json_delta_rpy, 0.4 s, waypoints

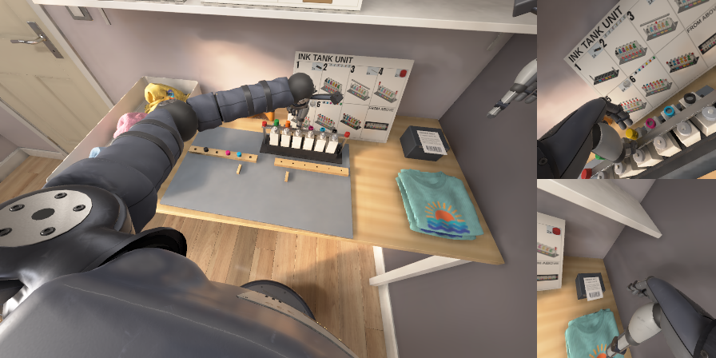R 701 -259 342, 0 0 -100, 89 -46 0, 96, tips 15 -12 123, 21 106 124, 4 106 125, -13 107 122, -28 104 102. L 680 195 127, 0 0 -100, -96 -28 0, 27, tips 15 -26 125, 23 -68 126, 6 -68 126, -10 -41 64, -22 -40 58. Base. Head 27 56. Camera 114 32 619, 50 25 -83, 46 -89 0

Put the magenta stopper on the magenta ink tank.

{"right": {"position": {"x": 0.0, "y": -0.2, "z": 0.0}}, "left": {"position": {"x": -15.8, "y": 18.9, "z": 31.5}, "grip": 0.30, "thumb": {"thumb_x": -0.2, "thumb_y": 0.5, "thumb_z": 0.1}, "index": {"index_x": 0.0, "index_y": -1.0, "index_z": 0.0}, "middle": {"middle_x": 0.0, "middle_y": -1.0, "middle_z": 0.0}, "ring": {"ring_x": 0.0, "ring_y": 0.0, "ring_z": 2.0}, "little": {"little_x": 0.2, "little_y": 0.1, "little_z": 0.3}}}
